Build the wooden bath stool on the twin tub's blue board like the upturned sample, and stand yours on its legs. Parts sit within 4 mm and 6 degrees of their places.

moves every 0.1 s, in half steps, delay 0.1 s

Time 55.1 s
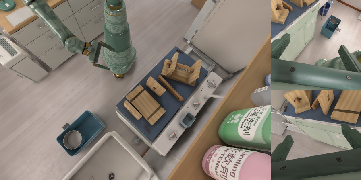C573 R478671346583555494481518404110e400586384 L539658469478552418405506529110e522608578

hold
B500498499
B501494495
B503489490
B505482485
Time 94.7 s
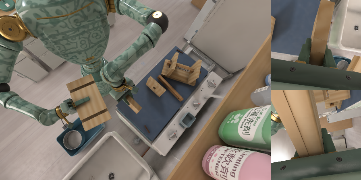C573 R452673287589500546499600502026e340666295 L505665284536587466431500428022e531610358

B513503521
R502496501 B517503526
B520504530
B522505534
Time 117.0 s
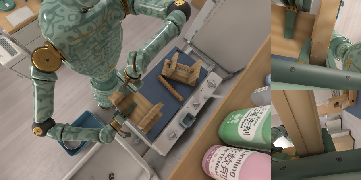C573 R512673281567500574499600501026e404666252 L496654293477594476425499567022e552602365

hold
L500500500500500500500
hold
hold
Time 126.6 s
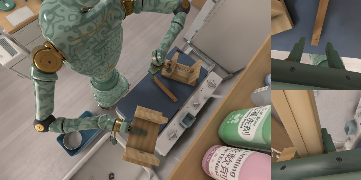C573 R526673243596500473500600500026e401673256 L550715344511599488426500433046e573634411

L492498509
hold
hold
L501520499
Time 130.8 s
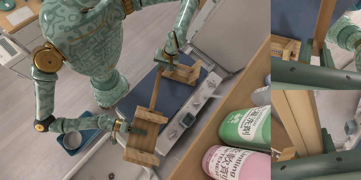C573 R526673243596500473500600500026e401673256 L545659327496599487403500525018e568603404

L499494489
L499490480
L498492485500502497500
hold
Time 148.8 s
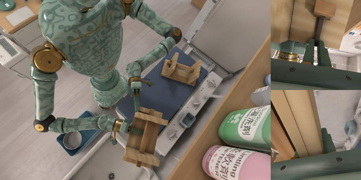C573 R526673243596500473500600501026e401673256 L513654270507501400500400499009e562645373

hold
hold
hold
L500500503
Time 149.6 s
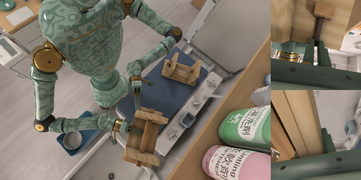C573 R526673243596500473500600500026e401673256 L514655271507501400500400499009e563645374

L500496500
L500496500
L503498500
L503498500
L506498500
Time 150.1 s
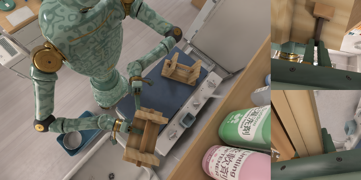C573 R526673243596500473500600500026e401673256 L514655271507501400500400499009e563645374

L506498500
hold
hold
hold
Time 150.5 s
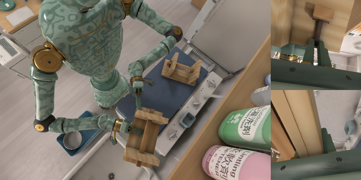C573 R526673243596500473500600501026e401673256 L515655270507501400500400499009e563645375

L504500501501498499500
L513500498
L522500496
L525498496
L525498496
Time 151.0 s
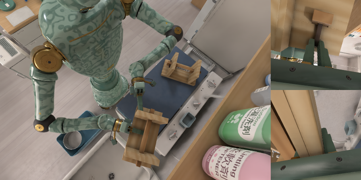C573 R526673243596500473500600500026e401673256 L518655269508502400500400498009e564644376

L522498496e506488508
L515498498e504488504
L511498499
hold
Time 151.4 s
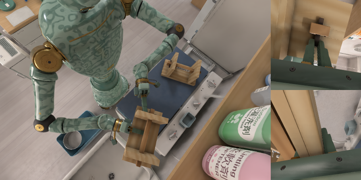C573 R526673243596500473500600500026e401673256 L523655268508502400500400498009e565642377

L501498501
hold
hold
L497500503500500500521
hold
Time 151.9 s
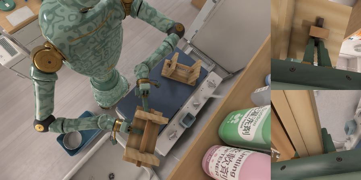C573 R526673243596500473500600500026e401673256 L524655268508502400500400498009e565642378

L499498501
hold
hold
hold
L499498531
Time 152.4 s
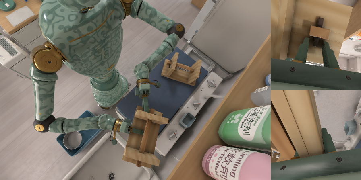C573 R526673243596500473500600500026e401673256 L524655268508502400500400498030e565642378

L499498561
L509500583503498494500
L519504584507496490506e523484564
L535510548512492481500
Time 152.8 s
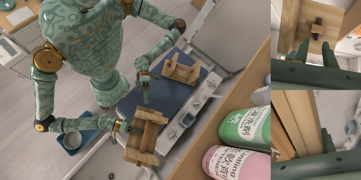C573 R526673243596500473500600500026e401673256 L525655281509503400497400497030e568643386

L548518506518488474500
R497494497508500497500 L553522483522488469500
R494492495518500495500 L550522480524488470500
R491490495526500492500 L549524482524490470500
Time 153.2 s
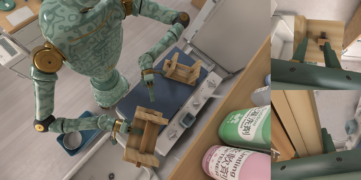C573 R526673242596500473501600505026e401673256 L535659282518514403479404483036e570636390

R491490495531500490500 L546524485525492472500
R490490493535500488500 L542526484527492473500e490454472
R491488492535500488500 L539528484528494474500e487454470
R490490491533500490500 L533530484528496474500e484456467
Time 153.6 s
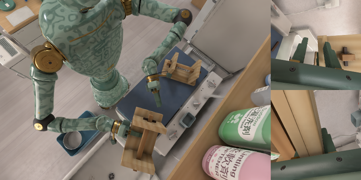C573 R524672241596500473508595530026e399674258 L544665278528527408462415464036e569627385

R491488492533500490500 L528534484530498476500
R490486493533500490500 L523536483531498477500
R490484493533500490500 L519538482533500478500
R490484491532500488500 L510540482532502480500
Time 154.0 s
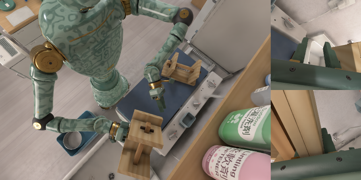C573 R522670239596500473515583554026e397675259 L551673274535541416449433446036e565619377

R491484492533498490500 L505544483533504481500
R490484493533498490500 L499548480534506483500
R488482492532500488500 L495550479535508485500e460494445
R488484492533502490500 L486552479533510487500e465508452
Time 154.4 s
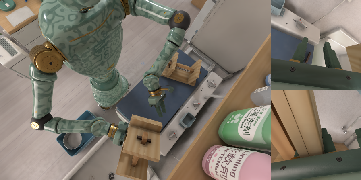C573 R520668237596500474520564574026e396674259 L552683269539555426439456434036e558615366

R491482492533500490500 L478556480535512488500e468524455
R493480493533500490500 L471560479535514491500e466536454
R491480492532500488500 L466562478535516494500e462534455
R490478493532500488500 L461560478534518495500e461542457
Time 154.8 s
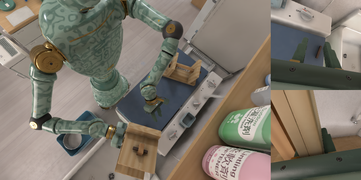C573 R519665235596500473525540588026e395674259 L547696264538569439431478432036e550619356

R490482493533498490500 L454560480532520497500e460552458
R491480492533500490500 L449558479531522498500e457552464
R491478492532500488500 L451556480528522499500e459562471
R490478493532500488500 L457548485523520502500
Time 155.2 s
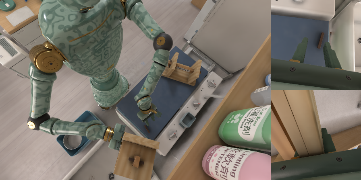C573 R517662233596500473527512596026e393673259 L538709259531582452421495439036e541629348

R490478493533500490500 L467534492517514502500
R490478493533500490500 L480516495508508500500
R490478493533500490500 L492504500
R491478492532500488500
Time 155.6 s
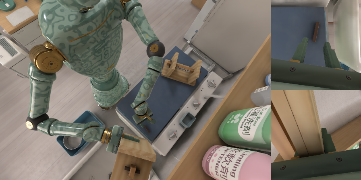C573 R515658231596500473526484595026e392672259 L532715257527587458416501446036e535638343

R491476492533500490500
R491478492533500490500
R490476493532500488500
R490478493532500488500
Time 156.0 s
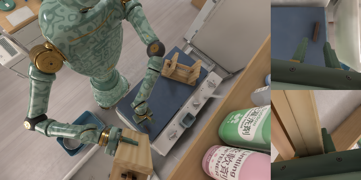C573 R513655229596500473524457587026e391671258 L532715257527587458416501446036e535638344

R491474492535500488500
R491474492535500488500
R491474492533500490500
R490476493533500490500
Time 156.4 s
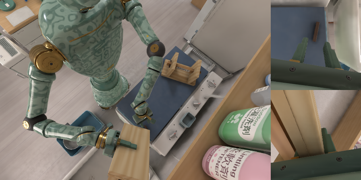C573 R511651227596500473520433572026e390671258 L532715257527587458416501446036e535638344

R490474493533500490500
R490474493535500488500
R491474492533500487500
R491474492535500488500e498494496
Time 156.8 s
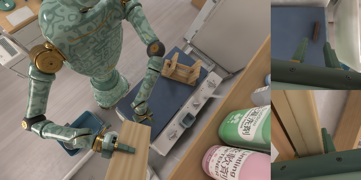C573 R509646225596500473514415551026e390670258 L532715257527587458416501446036e535638344

R491474492533500490500
R490472493533500490500
R490472493535500488500
R490472493535500488500
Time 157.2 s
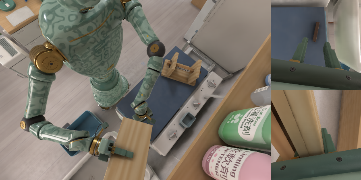C573 R507642223596500474507404527026e390668257 L532715257527587458416501446036e535638344

R493474493533500490500
R494476495526500492500
R496482496519500493500
R496490499510500495500
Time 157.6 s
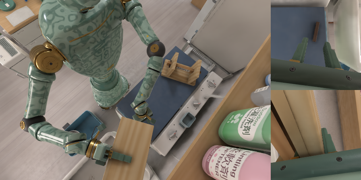C573 R506638221596500474501400504026e390668256 L532715257527587458416501446036e535638344

hold
hold
R499494504501500499500
hold
hold
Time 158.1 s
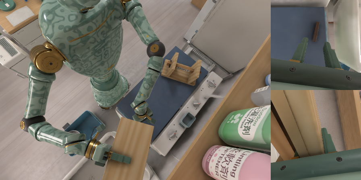C573 R505637221596500474500400501026e390668256 L532715257527587458416501446036e535638344

hold
R499496501501500499500
hold
L501498501
R500494503
hold
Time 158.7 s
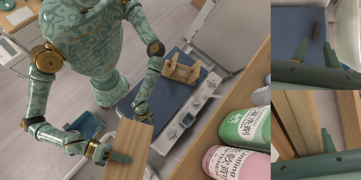C573 R505637221596500474500400500026e390668256 L532715257527587458416501446036e535638344

hold
hold
L501520499
L504544496500498500500
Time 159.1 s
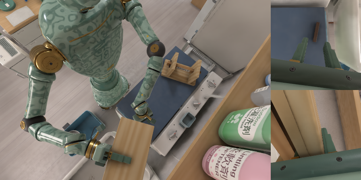C573 R506637221596500474500400500026e390668256 L532715257527587458416500446036e535638344

L505554494e477558498
L505550494e476556500
L504542496
L504530496
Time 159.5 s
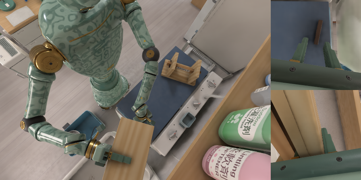C573 R506637221596500474500400500026e390668256 L534727255527587459416500446036e531648343

L503514497
L500504500
hold
L499502501500500500464
hold
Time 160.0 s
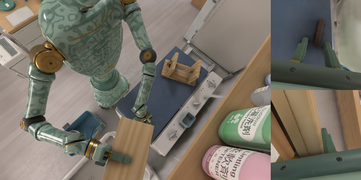C573 R506637221596500474500400500026e390668256 L534729254527587458416500446036e528652343

hold
hold
hold
hold
L500474503
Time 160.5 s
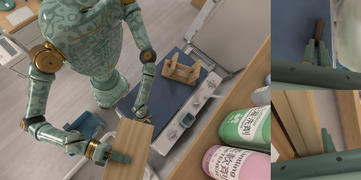C573 R505637221596500474500400500026e390668256 L534729254527587458416500446009e527652343

L497446503497498503500
L492428509486494509500
L484430518477490517500
L481438524473488521500
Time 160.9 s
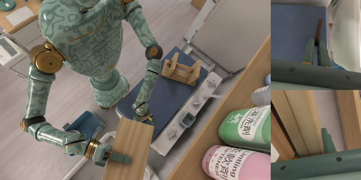C573 R506637221596500474500400500026e390668256 L533719255525585454418493443009e534645344

L480446525471486523500
L479448524470486521500e552474538
L479448524470486521500e546484539
L479448524470488521500e543500544
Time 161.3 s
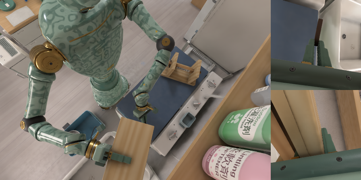C573 R506637221596500474500400500026e390668256 L529708260518577438427469440009e547637353

L481448524470488521500
L481450524471488520500
L481450524471486520500
L481450524470486521500
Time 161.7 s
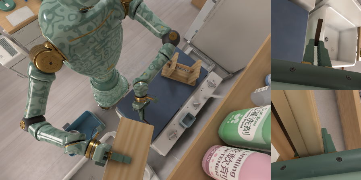C573 R506637221596500474500400500026e390668256 L525697265513565425439446443009e556639362

L483448525470486521500
L484448526470486521500
R500494506 L483448525471486520500
R514496518 L483448525471486520500
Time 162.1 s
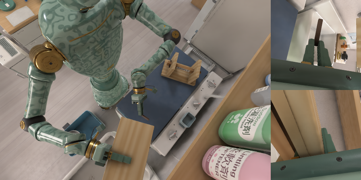C573 R506637221596500474500400500026e390668256 L521686270512549414454426451009e560646371

R527496533 L483450525471486520500
R536494543 L484450526468488520500
R539492549 L486448528468488520500
R541494550 L483448528471486520500
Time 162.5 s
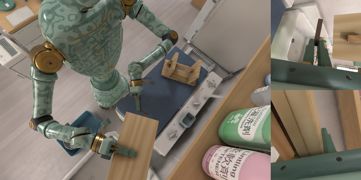C573 R512637227596500473500400500026e397673258 L517675275514532406471411465009e561655377

R542494552 L483448528471486520500
R541494550 L483448528471486520500e482544508
R539494549 L484448526470486519500e480542504
R536494543 L484448521470486519500
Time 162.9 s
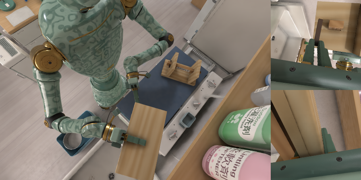C573 R521637237596500473500400500026e409680260 L514664281520515403488402483009e559664381

R527494535 L485454511473488518500
R514496521 L491468486482492514500
R503496508 L495482466489496506500
L499494472496498502500
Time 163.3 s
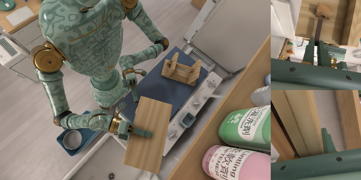C573 R526637243596500473500400500026e417683263 L512656281526501404500400499009e553672379

L498498490
hold
hold
L499500501
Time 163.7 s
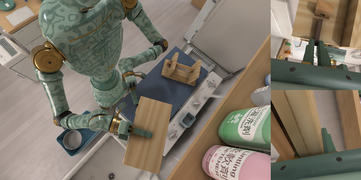C573 R526637243596500474500400500026e417683263 L512655278527500404500400500009e552672376

hold
L499500501
L499500501
hold
L497500500
hold
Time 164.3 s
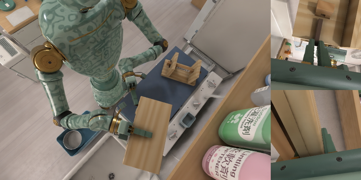C573 R526637243596500474500400500026e417683263 L512656278527500404500400500009e552672376

hold
L501496499
L505494494
L508494491
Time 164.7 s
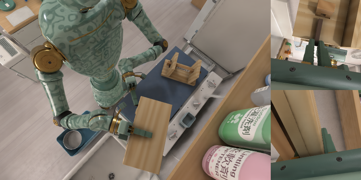C573 R526637243596500474500400500026e417683263 L512656277527501404500400500009e551672376

L507496493
L504496498
L501496501
hold
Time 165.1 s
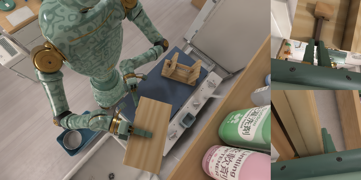C573 R526637243596500474500400500026e417683263 L514655276527501404500400499009e552671376

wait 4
L497498503
hold
hold
hold
L503498503
L506498503
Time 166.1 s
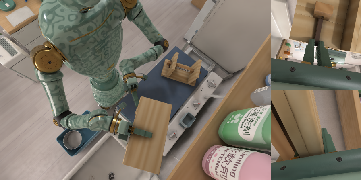C573 R526637243596500474500400500026e417683263 L514655276527501404500400499009e552671375

L507498501
L506498500
L506498500
L506498500e509490502
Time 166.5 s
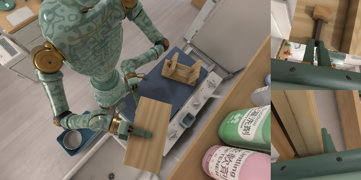C573 R526637243596500474500400500026e417683263 L515655275527500404500400500009e553670376

hold
hold
hold
L506500500499502499500
L514500499
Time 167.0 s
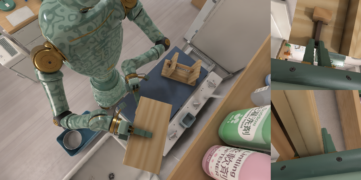C573 R526637243596500474500400500026e417683263 L516655275527501404500400499009e554669376

L522500496
L525500496
L525498496
L522498496
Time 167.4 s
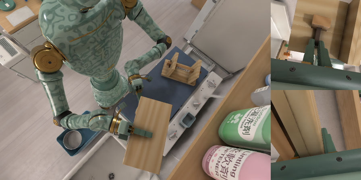C573 R526637243596500474500400500026e417683263 L520655274526500403500400500009e556667379

L518498498
L511498499
hold
hold
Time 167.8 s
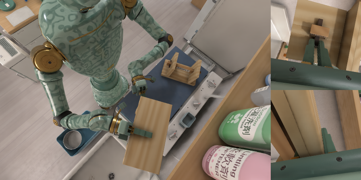C573 R526637243596500474500400500026e417683263 L524655273526500403500400500009e558665380

hold
L499498501500500500521
hold
hold
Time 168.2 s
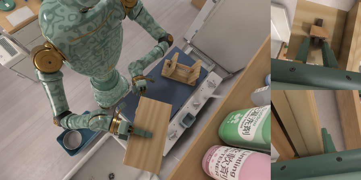C573 R526637243596500474500400500026e417683263 L525655273526500403500400500030e558665380

hold
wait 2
L494498527
L493498556
L497498581500498500500e517510556
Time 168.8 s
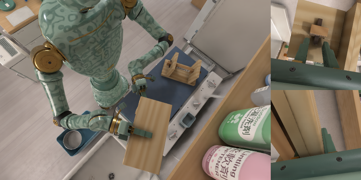C573 R526637242596500474500400500026e417683263 L524655276526500403500400500030e558666381

L509496592500496500500e519506566
L541490583500488500500e521500570
R500498506 L574484564500480500500e521490567
R510510522 L593482549499474499500e519482560
